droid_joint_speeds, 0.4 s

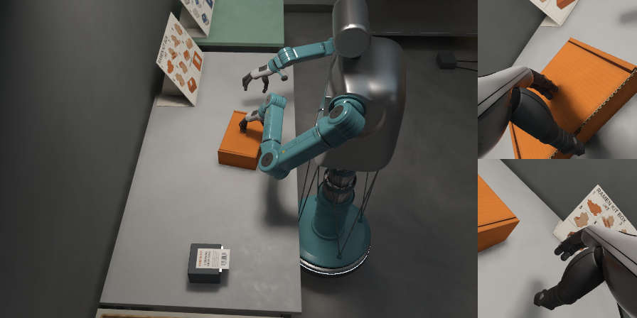R joints 12 50 -27 125 21 -61 38, 448 -250 124, 17 3 -98, 97 17 18, 71, tips 15 4 125, 21 90 125, 4 90 125. L joints 49 16 -75 111 18 -94 70, 393 -3 102, -10 2 -99, -98 16 10, 90, tips 15 6 124, 21 -102 125, 4 -95 124. Torso joints 367. Base. Camera 130 1323 1485, 16 -63 -76, -97 -23 -2

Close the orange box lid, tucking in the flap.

[0.00, 0.00, 0.00, 0.00, 0.00, 0.00, 0.00, 0.26, 0.000, 0.000, 0.000, 0.000, 0.000, 0.000, 0.000, 0.000, 0.000, -0.01, 0.00, 0.00, 0.00, 0.01, -0.01, 0.01, 0.04, 0.000, 0.000, 0.000, 0.001, 0.005, 0.001, 0.002, -0.010, 0.001, -0.001, 0.000, 0.000, 0.000]
